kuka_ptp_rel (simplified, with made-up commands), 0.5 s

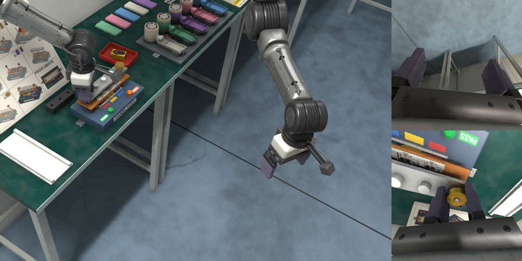R joints -34 41 -51 107 -7 -56 6, -10 -233 108, 0 0 -100, 87 -50 0, 28. L joints 21 -2 -19 70 5 -91 19, 513 105 212, 0 0 -100, 0 -100 0, 94. Torso joints 688. Base. Camera 906 -474 1022, -53 39 -75, 48 87 12

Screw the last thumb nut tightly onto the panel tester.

R: PTP_REL {A1 -11.32, A2 -10.78, A3 19.20, A4 -0.01, A5 1.39, A6 1.85, A7 33.64}
R: GRIP(15.9)
